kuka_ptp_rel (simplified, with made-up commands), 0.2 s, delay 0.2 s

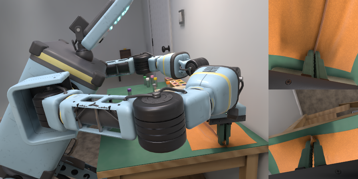R joints 128 44 -90 88 92 -92 -43, 589 -269 813, -1 0 -100, -100 5 1, 5. L joints 130 -5 -93 55 -85 89 -32, 594 -62 813, 0 0 -100, -100 5 0, 2. Torso joints 263. Base. Camera 281 -805 1178, 7 96 -27, 99 -10 -11

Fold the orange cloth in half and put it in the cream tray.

R: PTP_REL {A1 0.21, A2 -0.03, A3 0.13, A4 -0.04, A5 0.14, A6 -0.27, A7 0.00}
R: GRIP(0.0)
L: PTP_REL {A1 0.19, A2 -0.01, A3 0.11, A4 -0.01, A5 0.10, A6 0.18, A7 0.00}
L: GRIP(5.2)
